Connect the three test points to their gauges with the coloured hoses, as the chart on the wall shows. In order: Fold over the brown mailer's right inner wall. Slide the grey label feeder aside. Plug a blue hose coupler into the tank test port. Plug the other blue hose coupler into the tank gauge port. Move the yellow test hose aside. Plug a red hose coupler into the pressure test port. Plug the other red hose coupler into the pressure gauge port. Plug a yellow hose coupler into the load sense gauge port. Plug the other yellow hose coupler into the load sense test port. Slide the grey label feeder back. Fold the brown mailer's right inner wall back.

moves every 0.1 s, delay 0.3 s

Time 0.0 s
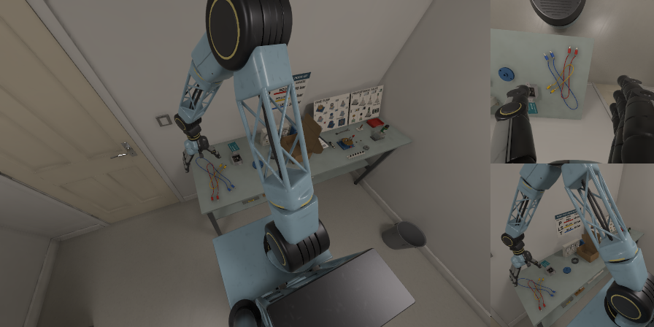C553 R441675388500600500408500462152t500408676i530590678m500590678r470590678e501520340

hold
B498500497
B492500487
B484500474
R502499499 B475501462
R502499500 B468501451
R502499500 B463502442
R501500500 B459502435
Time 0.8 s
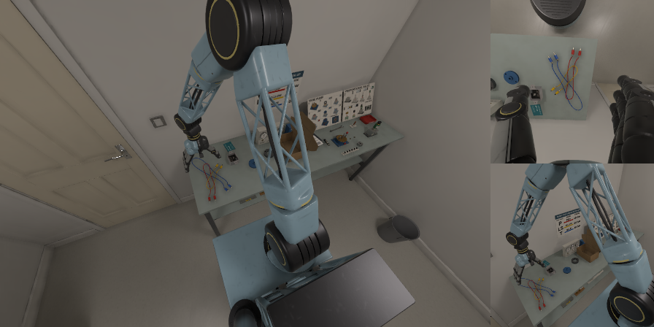C553 R441675388501600500408501462152t500408676i530590678m500590678r470590678e500520341

B455503430
B453503427
R501499499 B453503428
B454503431
B457503435
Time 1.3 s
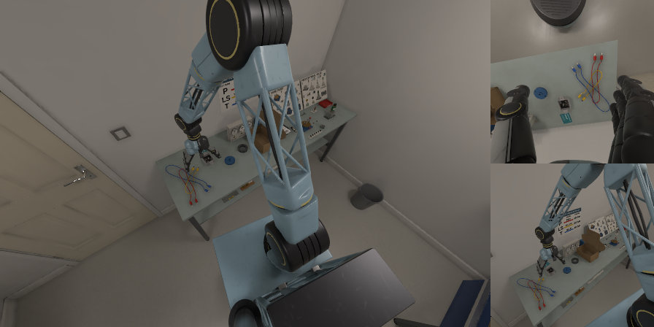C553 R441675389501600500408500462152t500408676i530590678m500590678r470590678e498520341

B462502442
B468502452
B475501461
B483501474
R498500500 B491501487
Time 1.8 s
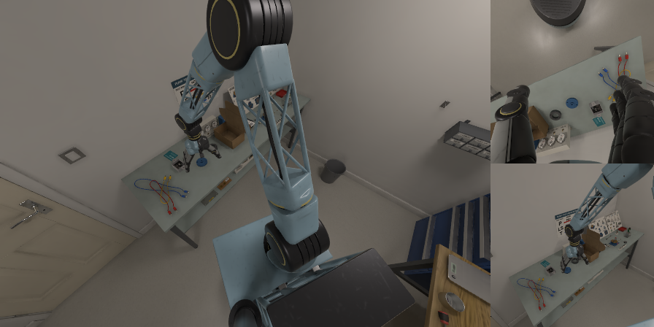C553 R441675388500600500408500461152t500408676i530590678m500590678r470590678e499520341

B500500495
R498501500 B510500497
B522500495
B532500492
B542500489
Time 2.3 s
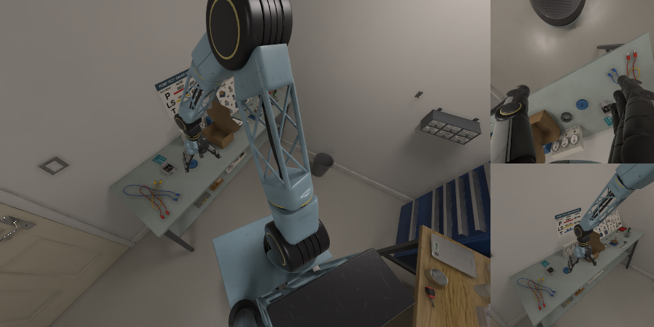C553 R441675389500600500408500461152t500408676i530590678m500590678r470590678e501520340

B550500487
B557500486
R500500501 B562499485
B567499484
B569499485
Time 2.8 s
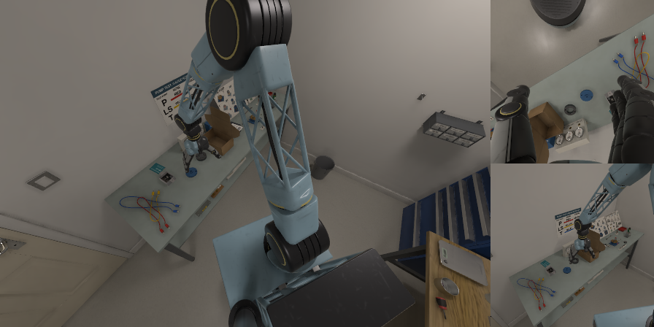C553 R441675388500600500408500461152t500408676i530590678m500590678r470590678e502520338

B569499485
B567499485
B564499486
B559499487
B553500489
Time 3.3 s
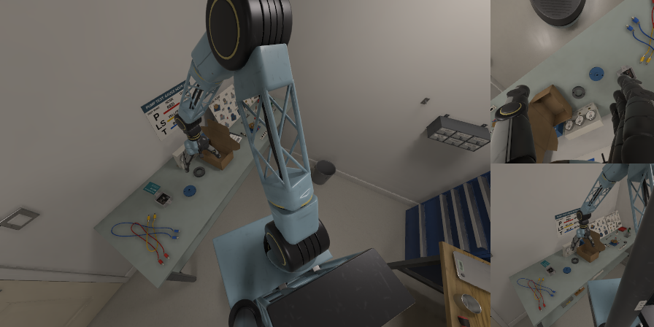C553 R441675388500600500408500462152t500408676i530590678m500590678r470590678e502520336

B544500491
B535500492
B525500494
B514500497
hold
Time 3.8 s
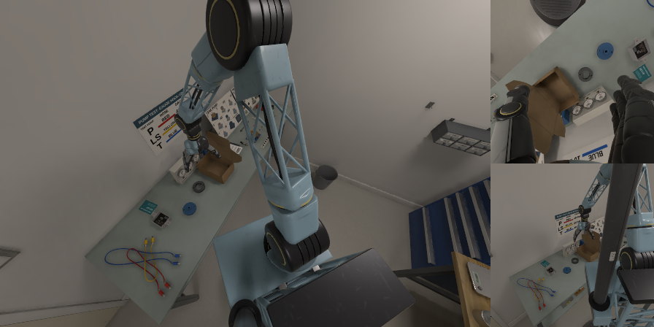C553 R441675388501600500408500462152t500408676i530590678m500590678r470590678e502520338

hold
hold
hold
hold
hold
